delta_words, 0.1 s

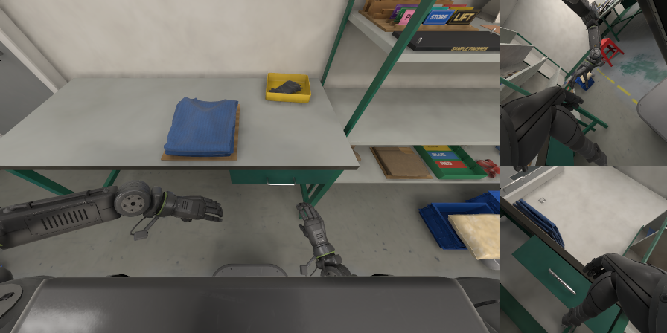R 182 603 206, -20 61 76, -16 -79 59, 75, tips 13 -5 104, 17 83 105, 3 83 105, -10 84 102, -23 82 89. L -140 511 166, 19 98 7, -98 19 1, 81, tips 12 11 103, 17 -89 104, 3 -89 105, -11 -90 102, -24 -88 86. Base. Head 0 54. Camera 685, 0 81 58, 100 0 0

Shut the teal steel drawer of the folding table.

done
